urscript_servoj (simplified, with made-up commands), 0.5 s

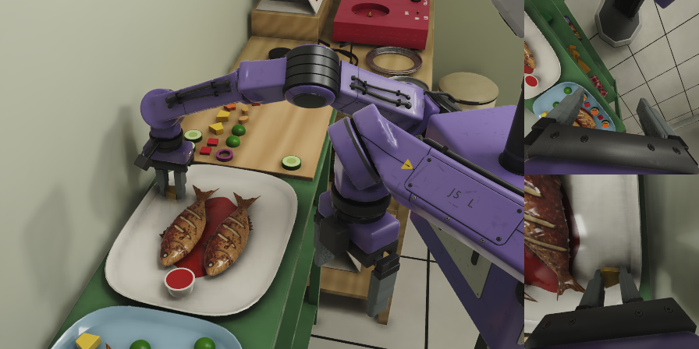R joints 123 -8 -38 76 61 -73 98, 575 -405 20, 0 0 -100, 89 -45 0, 28. L joints 155 41 62 111 -3 -114 119, 370 139 266, 0 0 -100, -37 93 0, 94. Torso joints 769. Base. Camera 589 638 844, -16 -78 -61, -98 21 0
right: servoj([2.1502, -0.1335, -0.6637, 1.3296, 1.0631, -1.2762, 1.7090])
right: rq_move(178)
left: servoj([2.7057, 0.7106, 1.0787, 1.9416, -0.0600, -1.9865, 2.0740])
left: rq_move(0)
set_torso([0.769])
set_base([0.000, 0.000, 0.0000])

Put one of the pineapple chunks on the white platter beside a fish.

right: servoj([2.1504, -0.1332, -0.6635, 1.3314, 1.0628, -1.2734, 1.7061])
right: rq_move(138)
set_base([0.000, 0.000, 0.0001])
